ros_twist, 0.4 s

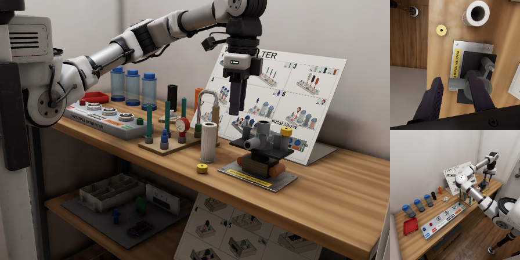R 546 -320 167, 0 1 -100, 94 33 0, 37. Base. Camera -127 -758 365, 73 61 -31, 65 -76 5

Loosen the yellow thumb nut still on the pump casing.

twist: {linear: {x: 0.033, y: -0.048, z: 0.001}, angular: {x: 0.00, y: 0.02, z: -1.63}}
gripper: {position: 0.037}
cmd_vel: {linear: {x: 0.000, y: 0.000}, angular: {z: 0.000}}
